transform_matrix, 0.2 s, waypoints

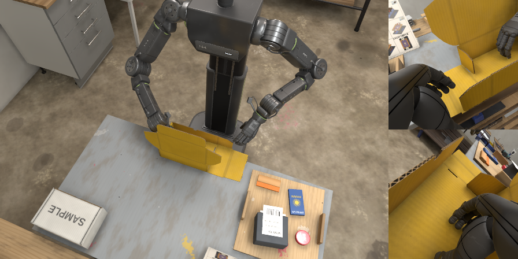R 451 -44 875, 1 0 -100, 4 100 0, 44, tips 12 11 105, 18 68 105, 3 68 105, -10 68 102, -23 70 92. L 330 196 950, 1 -43 -90, -100 5 -4, 71, tips 13 2 105, 18 -81 106, 4 -81 105, -10 -81 102, -23 -80 90. Base. Camera 1042 275 2109, -49 -20 -85, -37 93 -1
right matrix: -0.999 0.041 0.008 0.451 0.041 0.999 -0.002 -0.044 -0.008 -0.002 -1.000 0.875; gripper: 0.044; thumb: 0.012 0.011 0.105; index: 0.018 0.068 0.105; middle: 0.003 0.068 0.105; ring: -0.010 0.068 0.102; little: -0.023 0.070 0.092
left matrix: -0.065 -0.998 0.009 0.330 -0.902 0.055 -0.428 0.196 0.427 -0.036 -0.904 0.950; gripper: 0.071; thumb: 0.013 0.002 0.105; index: 0.018 -0.081 0.106; middle: 0.004 -0.081 0.105; ring: -0.010 -0.081 0.102; little: -0.023 -0.080 0.090
base: 0.000 0.000 0.000

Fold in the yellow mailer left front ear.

right matrix: -0.999 0.043 0.002 0.449 0.043 0.999 -0.011 -0.046 -0.003 -0.011 -1.000 0.867; gripper: 0.046; thumb: 0.013 0.010 0.104; index: 0.017 0.067 0.106; middle: 0.003 0.069 0.106
left matrix: 0.037 -0.998 0.059 0.300 -0.844 -0.063 -0.533 0.173 0.535 -0.030 -0.844 0.930; thumb: 0.012 0.003 0.104; little: -0.023 -0.082 0.090
